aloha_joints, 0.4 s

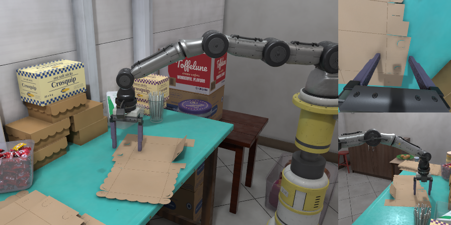R joints 12 85 -11 43 0 62 102, 632 -137 14, 2 -1 -100, 91 -42 2, 78. Camera 732 790 510, -24 -90 -37, -97 26 1
[0.213, 1.486, -0.200, 0.758, -0.002, 1.074, 1.788, 0.98]

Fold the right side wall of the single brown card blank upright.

[0.214, 1.515, -0.204, 0.712, 0.001, 1.115, 1.786, 0.93]
